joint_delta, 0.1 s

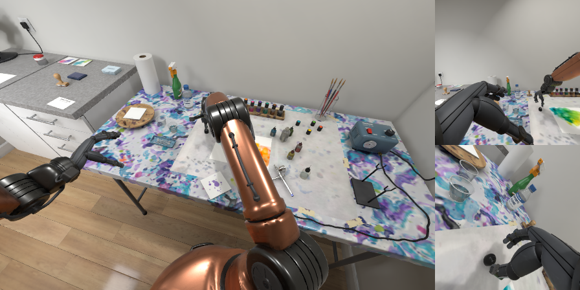R joints -2 62 -32 62 18 19 -9, 687 -315 60, -1 0 -100, 96 -26 -1, 44, tips 13 11 105, 20 68 105, 5 67 105, -8 34 55. L joints -18 19 -27 124 102 49 -98, 480 56 284, 7 -79 -60, -92 18 -35, 81, tips 13 10 103, 18 -89 104, 3 -89 105, -11 -90 102. Torso joints 50. Camera 49 -38 677, 58 -32 -75, -48 -88 0

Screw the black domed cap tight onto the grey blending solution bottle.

R505505504498500495498498t500502499i500499500m500499500r500500499
